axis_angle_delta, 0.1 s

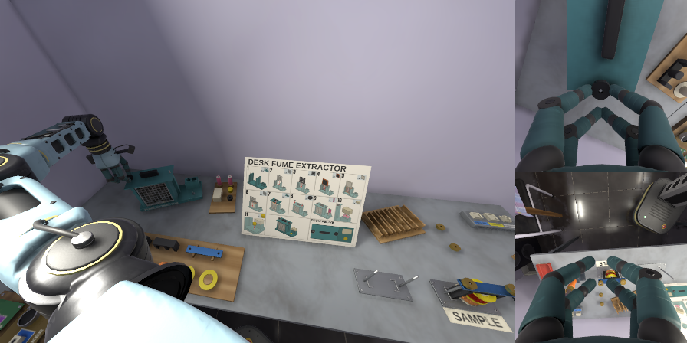R 432 -497 322, 0 0 -100, -41 91 0, 15, tips 19 -16 131, 19 16 131, -19 16 131, -19 -15 131. L 199 752 164, 1 0 -100, -50 -86 -1, 19, tips 19 17 130, 19 -18 131, -19 -4 130, -19 5 130. Base. Head 36 42. Camera 119 48 628, 60 44 -67, 59 -81 0

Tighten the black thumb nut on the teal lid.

right position: 0.0 0.1 0.0; gripper: 1.5; thumb: 0.0 0.0 0.0; index: 0.0 0.1 0.0; middle: 0.0 0.0 0.0; ring: 0.0 -0.1 0.0
left position: 0.1 0.1 -0.1; rotation: -0.08 0.13 -0.99 3.5; gripper: 0.4; thumb: -0.1 -3.7 -2.4; index: 0.0 5.0 -4.5; middle: 0.0 4.4 -5.1; ring: 0.0 -4.4 -4.8
base: 0.0 0.0 0.0
